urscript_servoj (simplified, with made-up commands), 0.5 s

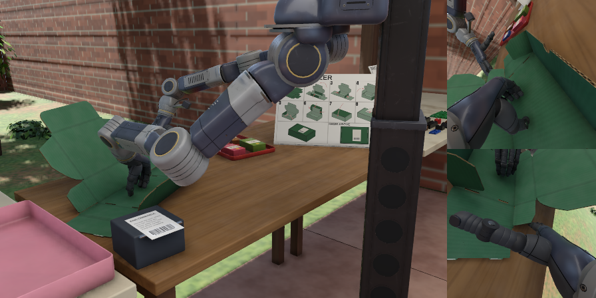R joints 25 76 -98 24 117 -64 -71, 644 -263 808, -10 -17 -98, 47 86 -19, 96, tips 123 4 33, 26 140 101, 5 153 102, -17 142 101, -38 122 87. L joints 24 54 -69 59 82 -60 -73, 572 42 797, 19 -4 -98, -2 100 -4, 49, tips 10 -17 122, 19 -81 125, 4 -82 125, -13 -83 122, -28 -84 109. Torso joints 566. Base. Camera -80 1062 1255, 34 -90 -28, -94 -34 -3
right: servoj([0.4331, 1.3245, -1.7056, 0.4111, 2.0385, -1.1165, -1.2445])
right: rq_move(0)
right: set_thumb([0.123, 0.004, 0.033])
right: set_index([0.026, 0.140, 0.101])
right: set_middle([0.005, 0.153, 0.102])
right: set_ring([-0.017, 0.142, 0.101])
right: set_little([-0.038, 0.122, 0.087])
left: servoj([0.4163, 0.9340, -1.1990, 1.0231, 1.4244, -1.0512, -1.2762])
left: rq_move(125)
left: set_thumb([0.010, -0.017, 0.122])
left: set_index([0.019, -0.081, 0.125])
left: set_middle([0.004, -0.082, 0.125])
left: set_ring([-0.013, -0.083, 0.122])
left: set_little([-0.028, -0.084, 0.109])
set_torso([0.566])
set_base([0.000, 0.000, 0.0000])

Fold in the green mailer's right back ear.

right: servoj([0.3974, 1.3148, -1.6945, 0.3938, 2.0317, -1.1068, -1.2418])
right: set_index([0.029, 0.146, 0.094])
right: set_middle([0.004, 0.154, 0.101])
right: set_ring([-0.018, 0.142, 0.101])
right: set_little([-0.038, 0.123, 0.086])
left: servoj([0.3989, 0.9160, -1.2038, 0.9706, 1.4300, -1.0454, -1.3168])
left: rq_move(115)
left: set_thumb([0.015, -0.013, 0.124])
left: set_index([0.021, -0.081, 0.125])
left: set_middle([0.004, -0.081, 0.125])
left: set_ring([-0.013, -0.082, 0.121])
left: set_little([-0.028, -0.085, 0.109])
set_torso([0.565])
set_base([0.000, 0.000, -0.0002])
